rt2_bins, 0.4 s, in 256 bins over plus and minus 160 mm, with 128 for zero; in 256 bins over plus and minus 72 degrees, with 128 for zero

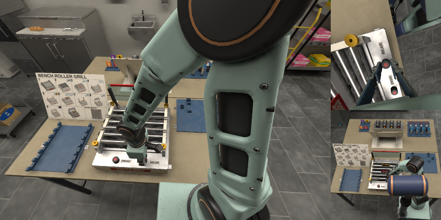R 211 251 111, -1 0 -100, -100 0 1, 29. Base. Head 3 50. Camera -3 139 717, 64 3 -76, 5 -100 0

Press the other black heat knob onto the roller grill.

0 129 129 122 128 128 128 220 128 128 128 128 128
